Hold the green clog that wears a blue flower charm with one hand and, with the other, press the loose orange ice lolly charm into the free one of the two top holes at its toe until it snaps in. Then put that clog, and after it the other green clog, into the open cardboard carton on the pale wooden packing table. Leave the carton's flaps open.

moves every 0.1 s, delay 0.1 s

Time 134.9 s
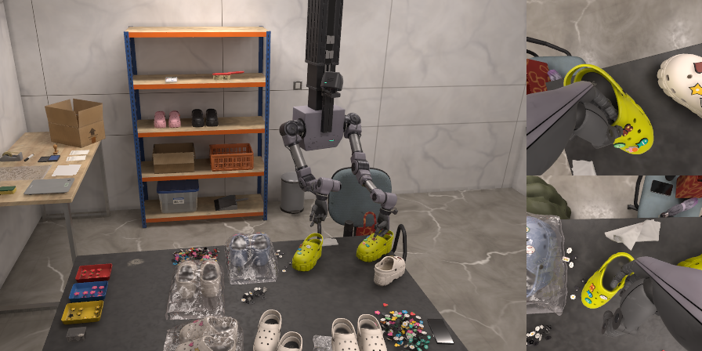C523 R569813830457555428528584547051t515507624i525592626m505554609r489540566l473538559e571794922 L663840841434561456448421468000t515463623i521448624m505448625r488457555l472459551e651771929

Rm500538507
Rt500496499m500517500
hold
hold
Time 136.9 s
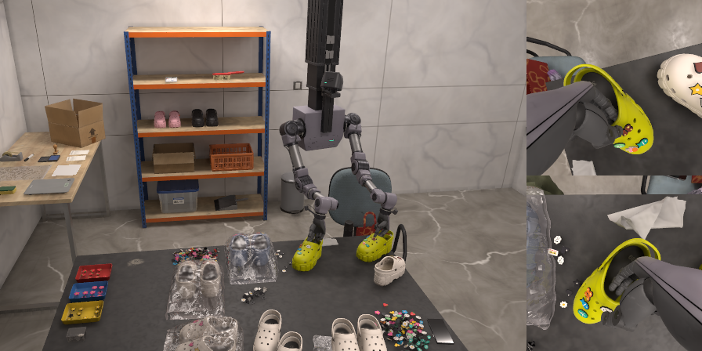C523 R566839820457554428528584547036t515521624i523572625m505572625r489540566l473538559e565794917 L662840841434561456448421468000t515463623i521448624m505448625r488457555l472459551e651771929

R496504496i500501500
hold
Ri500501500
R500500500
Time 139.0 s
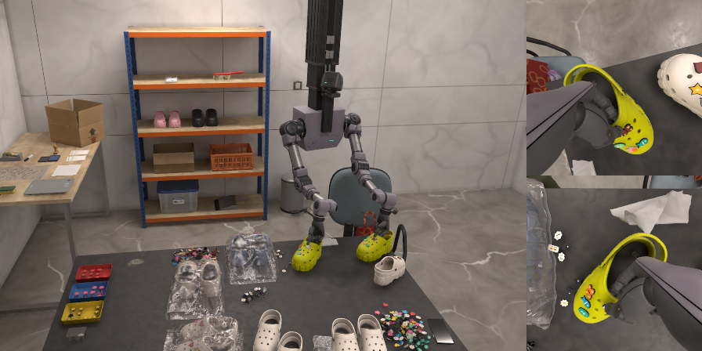C523 R565840819457555428528584547003t515537624i521554625m505555625r489540565l473538558e564794916 L662840841434561456448421468000t515463623i521448624m505448625r488457555l472459551e651771929

Rt502518493i499491496m500489495r500500497
Rr500500497l500500498
Rt502519493i499490496r500500497l500500498
Rm500489494r500501497l500500498
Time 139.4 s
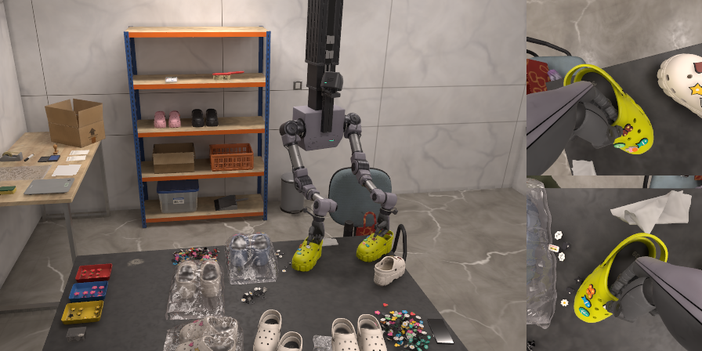C523 R565840819457554428528584547001t515538624i521554625m505555625r489540561l473538555e564794916 L663840841434561456448421468000t515463623i521448624m505448625r488457555l472459551e651771929

Rt502518493i499491496r500501497l500501498
Rl500501498
Rr500501498l500501498
hold
hold
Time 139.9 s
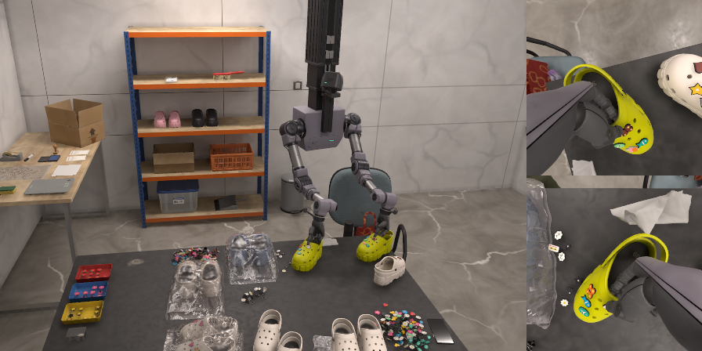C523 R565840819457554428528584547001t515538624i521554625m505554625r488542556l473539552e564794916 L663840841434561456448421468000t515463623i521448624m505448625r488457555l472459551e651771929

R499498500r500501499l500501499 L499499500
R499494500e500493500 L499494500t502478491m500510495e500493500
R499488500e500487500 L499488500e500486499
R500482499t503519492i499489495l500501500e500481500 L501482499e501480499
R501478499t503521491i499487495m500488494e500479500 L501478499m500512493e500479500
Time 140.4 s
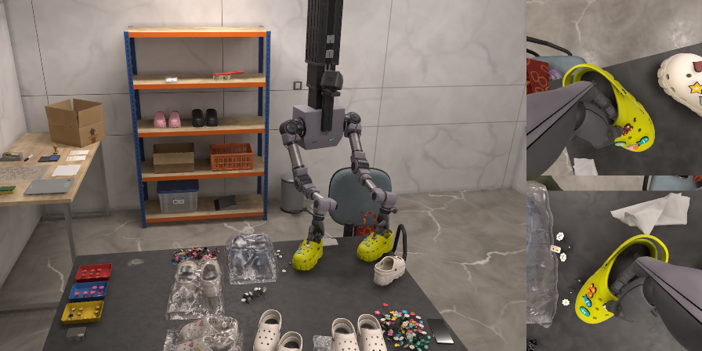C523 R565837819457555428528584547001t515539623i521555625m505554625r488543556l472540551e564789916 L662837841434561456448421468000t515463623i521448624m505447626r488457555l472459551e651766929

R501474500t503524490i499485494m500487493e501478500 L501474500e500479501
R500470500t503525489i499484493m500486492e501477500 L500470500e499479501
R500474499e500478500 L500474499e500478500
R500477499t502524489e500478500 L500477499e500477499
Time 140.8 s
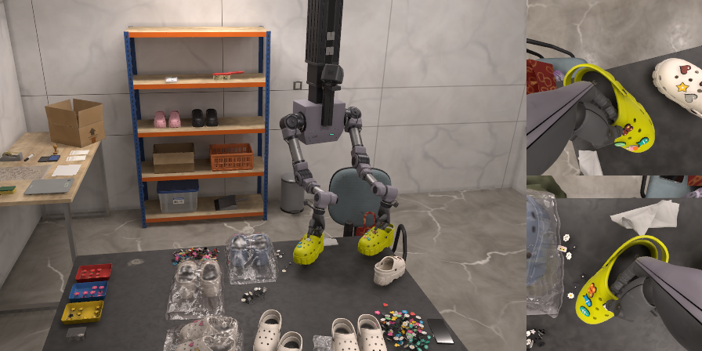C523 R565826819457555428528584547000t516539623i521555625m505554625r488543555l472540551e564780916 L662826841434561456448421468000t515463623i521448624m505447626r488457555l472459551e650758929

R500479500e500478500 L500478499e501478500
R500477500e500478500 L500477500e500478500
R500477500e500478500 L500477500e500478500
R500477499e500478500 L500477500e500478500
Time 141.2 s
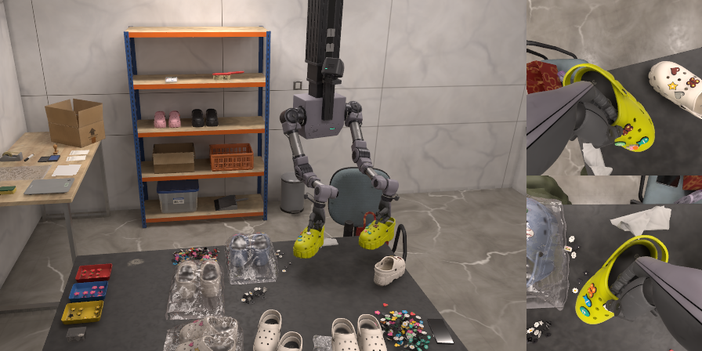C523 R565817819457555428528584547000t516539623i521555625m505554625r488543555l472540551e564771916 L662817841434561456448421468000t515463623i521448624m505447626r488457555l472459551e650748929

R500476500e500478500 L500476500e500478500
R501478499e500478500 L500478499e501477500
R501478500e500478500 L500478499e501478499
R500478500e500478500 L501478500e501478500
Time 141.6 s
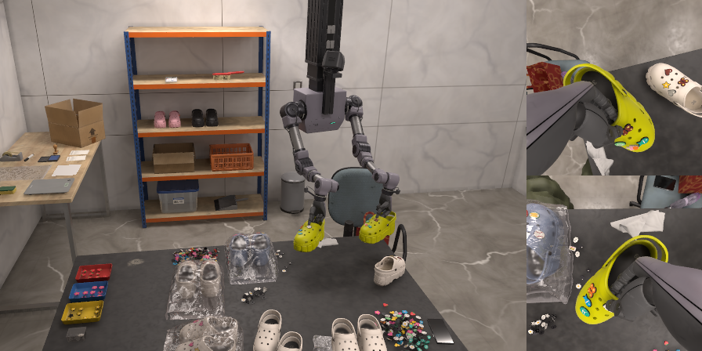C523 R565808819457555428528584547000t516539623i521555625m505554625r488543555l472540551e564762916 L662808841434561456448421468000t515463623i521448624m505447626r488457555l472459551e650739929

R500477500e500478500 L501477500e501478500
R500478500e500478500 L500477500e501478500
R500478499e500478500 L500477499e500478500
R500477499e500478500 L500478500e500477500
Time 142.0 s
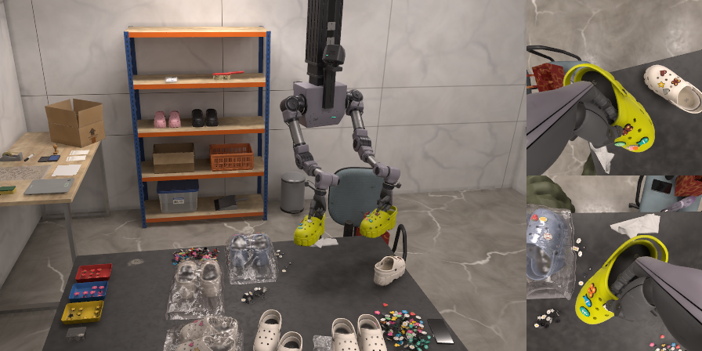C523 R565798819457555428528584547000t515539623i521555625m505554625r488543555l472540551e564752916 L662798841434561456448421468000t515463623i521448624m505447626r488457555l472459551e650730929

R500478499e500477500 L500479500e501477499
R500479500e500478500 L500479500e501477500
R500477500e500478500 L500477499e501477500
R500476500e500478500 L501476499e501477500
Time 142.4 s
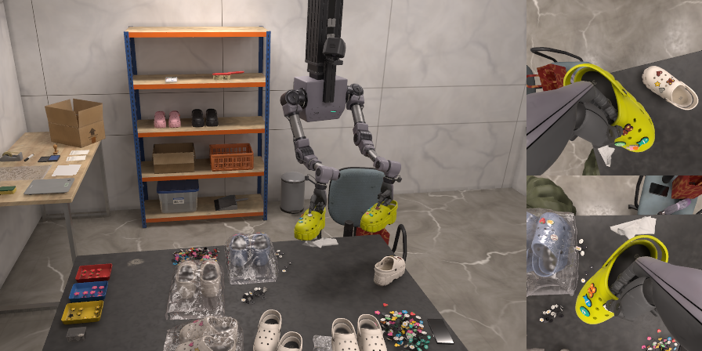C523 R565789819457555428528584547000t515539623i521555625m505554625r488543555l472540551e564743916 L662789841434561456448421468000t515463623i521448624m505447626r488457555l472459551e650721929

R501478500e500479500 L500478500e501479500
R500480500e500478500 L500479500e501478500
R500482500e500478500 L500482500e501476499
R500486499e500482500 L500487499e502479498
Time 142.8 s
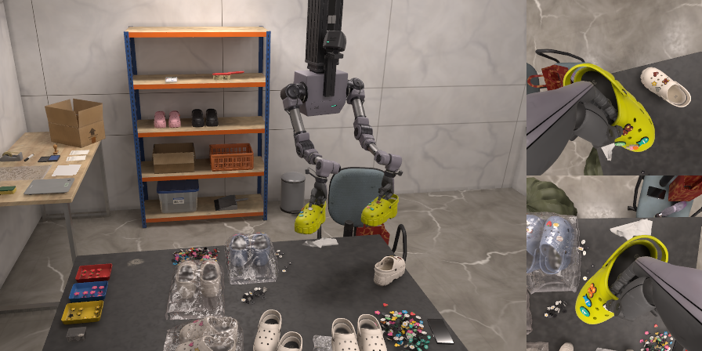C523 R565781819457555428528584547000t515539623i521555625m505554625r488543555l472540551e564734916 L662780841434561456448421468000t515463623i521448624m505448626r488457555l472459551e651711929

R500492500e500489500 L500492500e501488499
hold
hold
hold
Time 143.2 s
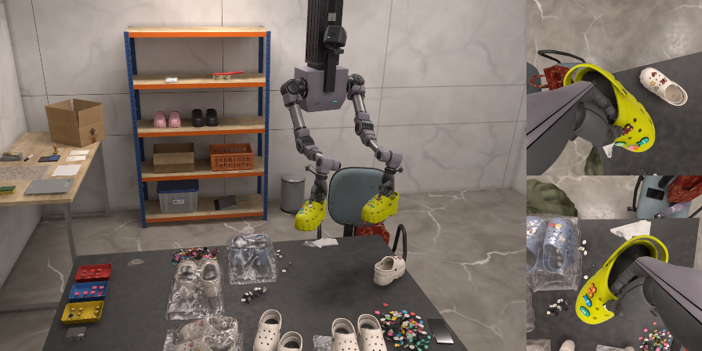C523 R565778819457555428528584547000t515539623i521555625m505554625r488543555l472540551e564731916 L662778841434561456448421468000t515463623i521448624m505447626r488457555l472459551e651708929

hold
R494498499500504499500 L507500502500499501500
R486498500500508498500 L515500505500498501500
R473496499500515497500 L528501509499496502500
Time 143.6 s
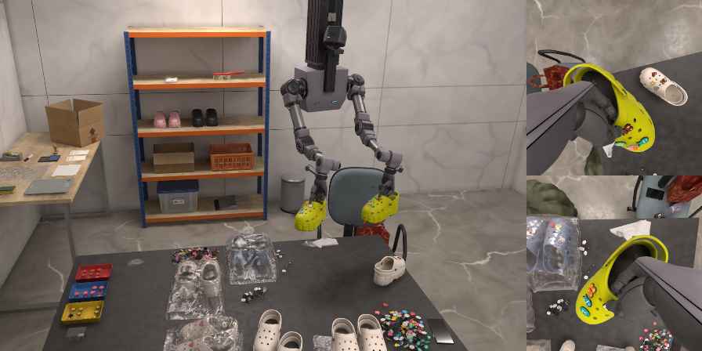C523 R563778819455555430530584546000t515539623i521555625m505554625r488543555l472540551e562731916 L664778841434561455449420467000t515463623i521448624m505447626r488457555l472459551e652709929

R461494500500522497500 L537500512498494502500
R452491501500528496500 L544500515498494502500
R449489502499531495500 L544498516498494502500
R449487504498532496500t502523490i499483492 L544497518498494502500
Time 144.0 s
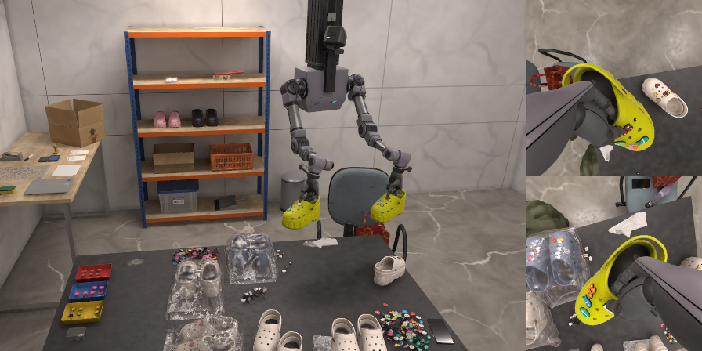C523 R546775820437557448548582532000t515540623i521555625m505554625r488543555l472540551e551731911 L679778846436558449454418466000t515463623i521448624m505447626r488457555l472459551e661714935

R451485505498532496500 L544496519498495502500
R453485507498533495500 L545495521497495502500
R455485507498533495500 L543492521497496501500
R458487509498532495500 L541491523497496500500
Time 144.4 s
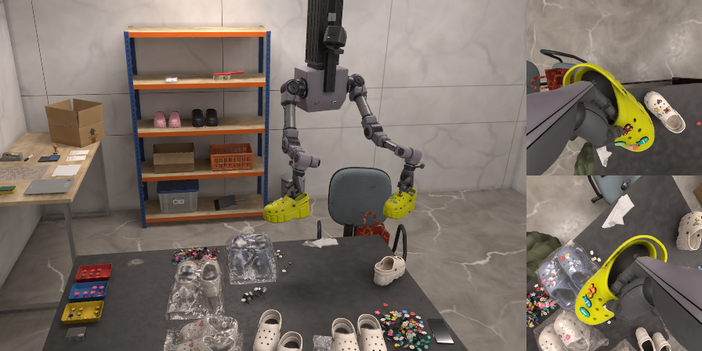C523 R525770824424561479562579504000t515540623i521555625m505554625r488543555l472540551e537729907 L698776854439554442459416465000t515463623i521448624m505447626r488457555l472459551e671718942

R460487509498532495500 L540489523497497500500
R463485510498532495500 L540487525497498500500
R468483511498532494500 L538485525496498500500
R473483511497532494500 L537483527496499499500
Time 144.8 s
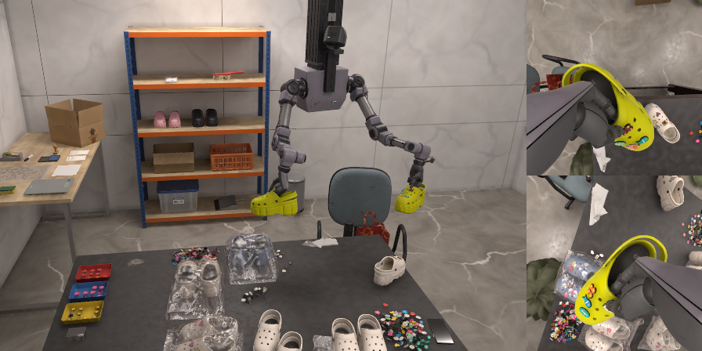C523 R509765830426566512562574473000t515540623i521555625m505554625r488543555l472540551e522725906 L714772864441551437460414467000t515463623i521448624m505448626r488457555l472459551e681721952

R477484512498533494500 L535481528497500499500
R483486512498532493500 L533479529497501499500
R488486512498532492500 L532477530497501498500
R497487513499532491500 L528476531497502497500
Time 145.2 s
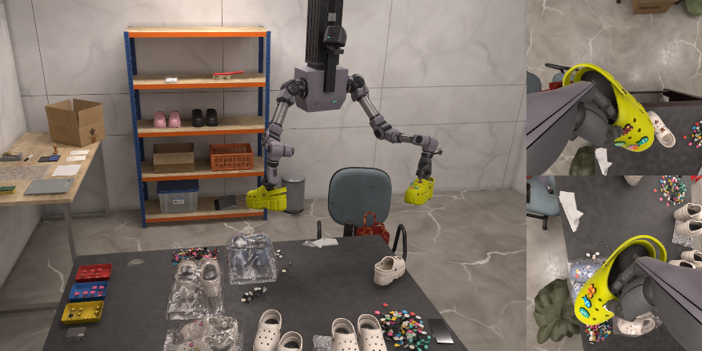C523 R501759836445573540549567444000t515540623i521555625m505554625r488543555l472540551e507720907 L729764875442549435459413471000t515463623i521448624m505448626r488457555l472459551e691721963

R506486513500532491500 L525473530497504497500
R517487512500531491500 L522471531498505497500
R526489513501531490500 L519470532499506497500
R537490515502531489500 L514467533499508497500
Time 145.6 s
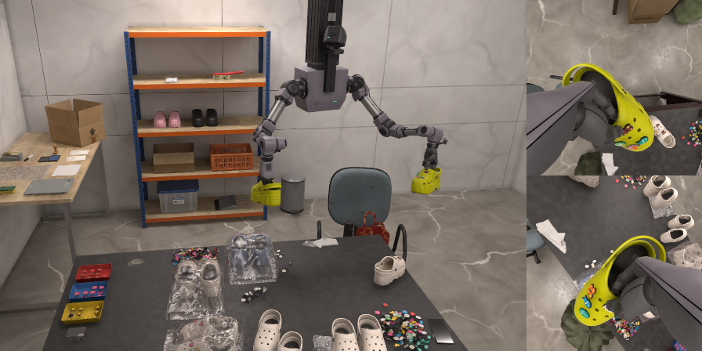C523 R506754842476578557528562427000t515540623i521555625m505554625r488543555l472540551e497716910 L739753888441550436453415477000t515463623i521448624m505448626r488457555l472459551e701719977

R545488517504530489500 L510466533499509496500
R551489517504527489500 L505467533501510496500
R553489516503524489500 L501467534502512496500
R555488517503521490500 L495467534503513496500
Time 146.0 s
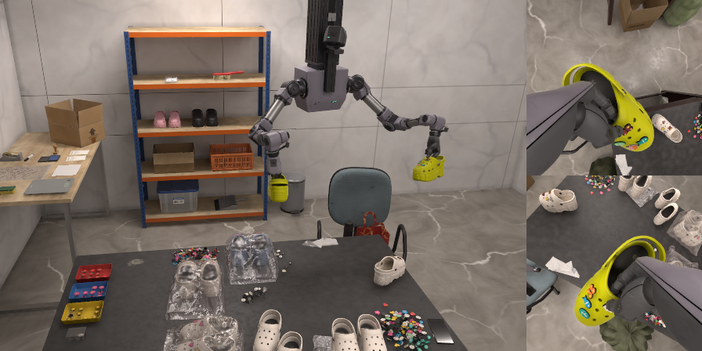C523 R527749849513576563507563423000t515540623i521555625m505554625r488543555l472540551e494716914 L742739902436553444446418483000t515463623i521448624m505448625r488457555l472459551e711713991

R554486518504519490500 L490469534504514496500
R553484519504518490500 L486471533506515496500
R551482519503518490500 L483473532507516496500
R553479519503517490500 L480475532508516496500
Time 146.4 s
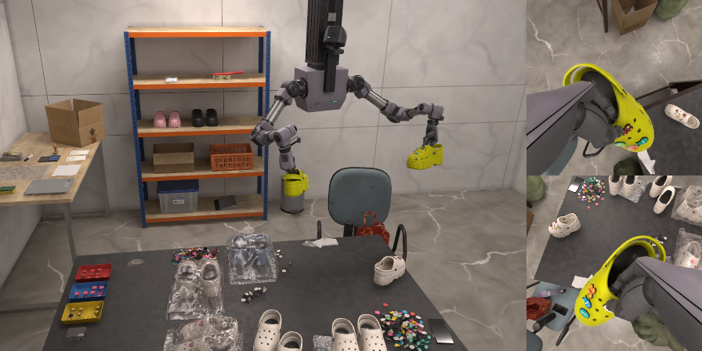C523 R550743857540570560495567426000t515540623i521555625m505554625r488543555l472540551e498721918 L737727917431561462438422489000t515463623i521448624m505448626r488457555l472459551e718702999

R552477520503517489500 L479479531509515497500
R549474520502516489500 L484486523507512498500
R546470522502516488500 L488491516505508499500
R540470521503515488500 L495495507502504500500
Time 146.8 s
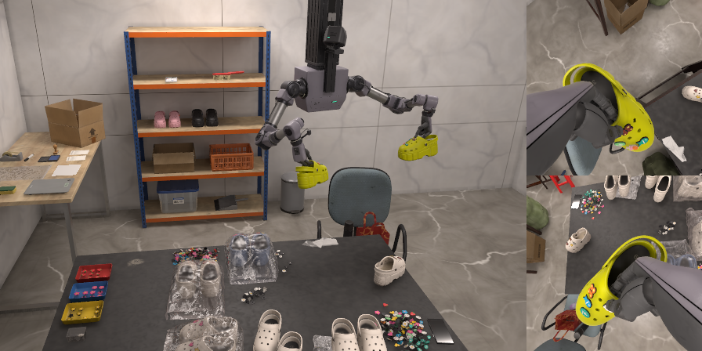C523 R572733865562560549488570430000t515540623i521555625m505553625r488543555l472540551e508729921 L729720929428567482433426493000t515463623i521448624m505448626r488457555l472459551e723693999

R533472519504514489500 Li499517492m500512493
R523479514503510492500
R514486509502506495500
R506493504t501522490i499482491m500488493 L500500500
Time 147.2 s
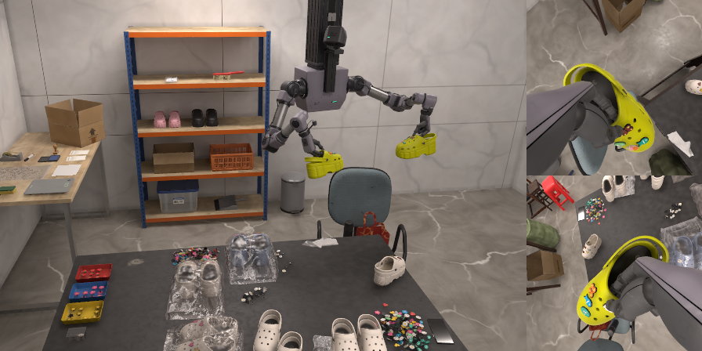C523 R585723872578549539485575435000t516540623i521555625m505553625r488543555l472540551e515733923 L729719930428567484433426494000t515463623i521448625m505448626r488457555l472459551e723692999

hold
R500499499500500499500
hold
hold
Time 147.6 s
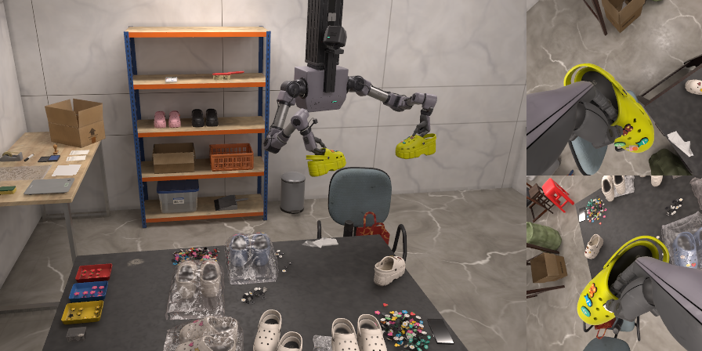C523 R585721872579548539486576436000t516540623i521555625m505553625r488543555l472540551e515733923 L728720930428567484433426494000t515463623i521448625m505448626r488457555l472459551e723692999

R500500500499500500500
B498500502
R500500500 B494500507
B489500513
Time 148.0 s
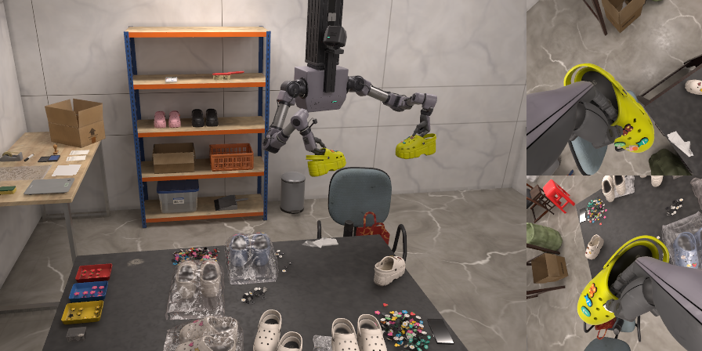C523 R586721872579548539486575435000t516540623i521555625m505553625r488543555l472540551e515733924 L728720931428567484433426494000t515463623i521448625m505448626r488457555l472459551e722692999

B485501518
B481501523
B476501528
B472501533
